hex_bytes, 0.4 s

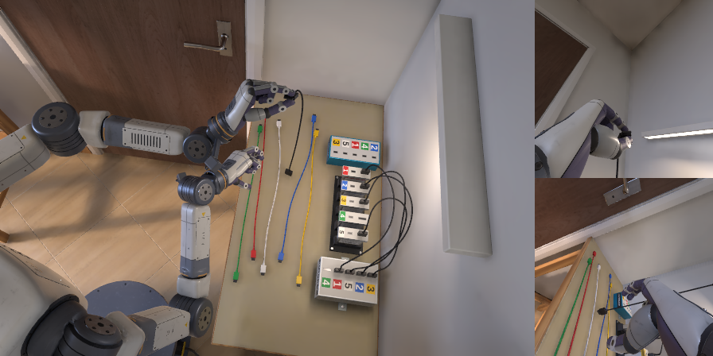R 1 1074 491, 60 80 6, 32 -31 90, 76, tips 15 3 124, 23 94 125, 6 94 125, -10 40 66, -22 39 59. L 73 706 492, 99 -1 13, 7 90 -44, 0, tips 15 -40 124, 16 -59 125, 7 -45 63, -10 -43 56, -22 -42 51. Base. Camera 2000, 4 91 40, 100 -4 0

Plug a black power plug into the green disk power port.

7E3A0DB0295E6026B494F8018D58047FF732806800723800800800800800800800800800800800800800FFF800800800800800800800800800800800800800800800800800800
